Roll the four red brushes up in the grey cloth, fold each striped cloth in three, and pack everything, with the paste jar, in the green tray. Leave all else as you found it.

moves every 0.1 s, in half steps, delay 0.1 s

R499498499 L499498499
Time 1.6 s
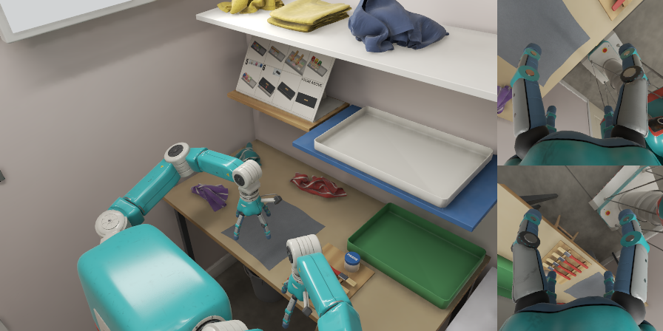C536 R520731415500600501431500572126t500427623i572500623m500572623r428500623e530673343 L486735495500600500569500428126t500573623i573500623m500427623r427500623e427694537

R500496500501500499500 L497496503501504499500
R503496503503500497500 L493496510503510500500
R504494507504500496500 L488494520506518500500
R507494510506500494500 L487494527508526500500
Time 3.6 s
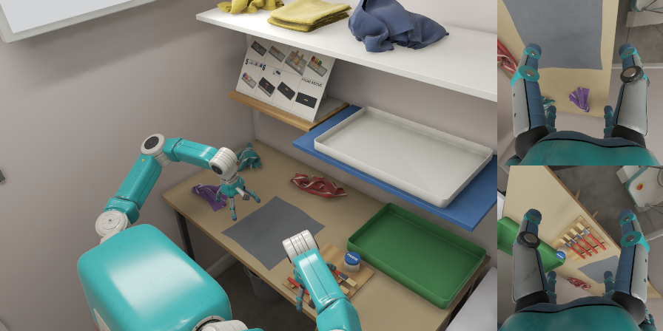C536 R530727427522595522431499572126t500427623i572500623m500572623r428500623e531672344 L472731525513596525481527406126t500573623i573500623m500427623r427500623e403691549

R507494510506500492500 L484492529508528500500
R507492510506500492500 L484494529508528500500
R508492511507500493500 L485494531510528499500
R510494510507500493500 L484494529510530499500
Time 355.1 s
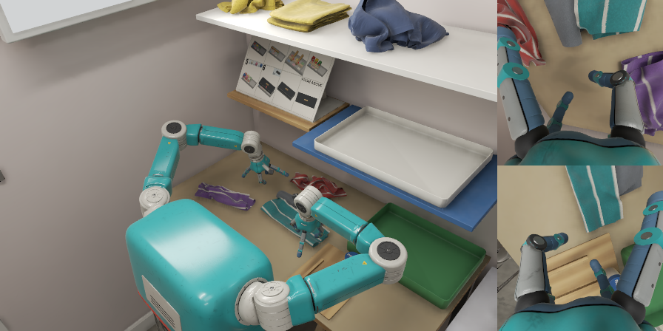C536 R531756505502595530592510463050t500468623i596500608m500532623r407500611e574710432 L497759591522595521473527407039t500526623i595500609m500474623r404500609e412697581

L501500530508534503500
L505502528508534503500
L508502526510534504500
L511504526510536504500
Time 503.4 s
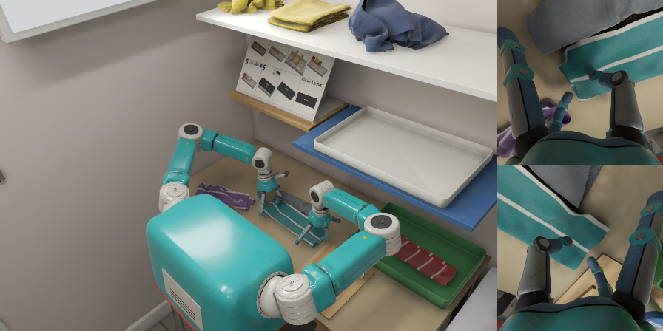C536 R543777523496600508550509414035t500476623i596500609m500524623r404500609e577711455 L501777570509599496591490459038t500526623i594500611m500474623r405500610e427705587

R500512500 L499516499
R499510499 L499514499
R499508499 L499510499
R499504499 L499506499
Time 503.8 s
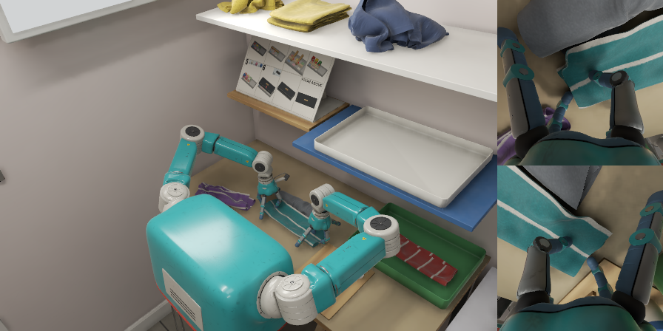C536 R543781523496600508550509414035t500476623i596500609m500524623r404500609e577712455 L501781570509599496591490459038t500526623i594500611m500474623r405500610e427707588

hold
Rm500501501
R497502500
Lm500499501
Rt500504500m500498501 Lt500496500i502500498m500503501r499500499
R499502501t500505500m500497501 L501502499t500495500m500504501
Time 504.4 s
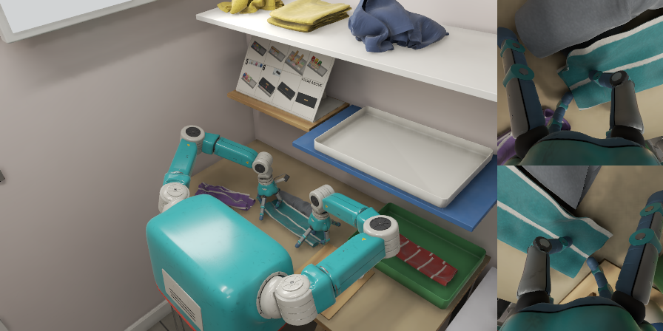C536 R543781523496600508550509414034t500476623i596500609m500524622r404500609e577712455 L500781570509600496591490459037t500525623i594500611m500475623r405500610e427707588

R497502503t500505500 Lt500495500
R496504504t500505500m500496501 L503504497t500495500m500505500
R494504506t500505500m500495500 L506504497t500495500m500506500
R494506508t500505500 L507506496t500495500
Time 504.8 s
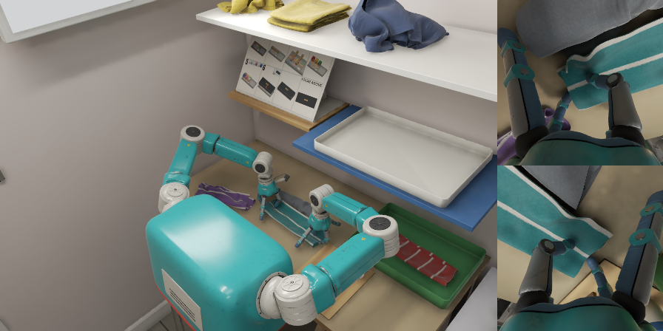C536 R543780523496600508550509414028t500483623i596500609m500525624r404500609e577712456 L501781570509600497591491459031t500519623i593500611m500475624r406500610e428707588

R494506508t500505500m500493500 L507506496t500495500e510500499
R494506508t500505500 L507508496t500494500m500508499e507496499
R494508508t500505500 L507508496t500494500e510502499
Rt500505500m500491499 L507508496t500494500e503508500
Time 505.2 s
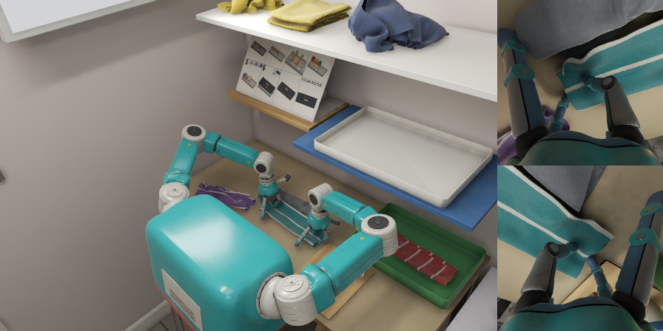C536 R543780524497600508550508414022t500489623i596500609m500524624r404500609e576712457 L502781569508600497591491459024t500513624i593500611m500476624r406500610e429706587

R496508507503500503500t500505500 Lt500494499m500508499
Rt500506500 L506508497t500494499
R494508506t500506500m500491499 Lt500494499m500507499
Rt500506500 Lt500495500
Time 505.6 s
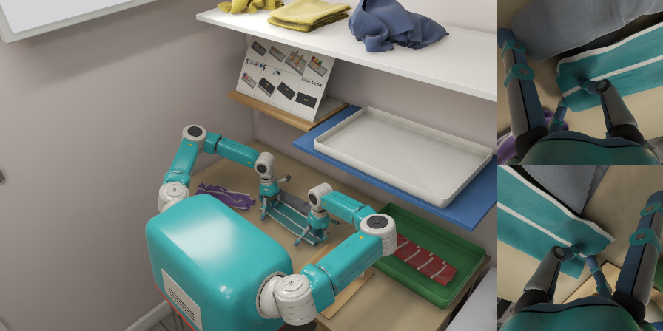C536 R542780524496600508550509414014t500496624i596500609m500523625r404500609e576712457 L502781569509600497591491459016t500506623i593500611m500477624r406500610e429706587

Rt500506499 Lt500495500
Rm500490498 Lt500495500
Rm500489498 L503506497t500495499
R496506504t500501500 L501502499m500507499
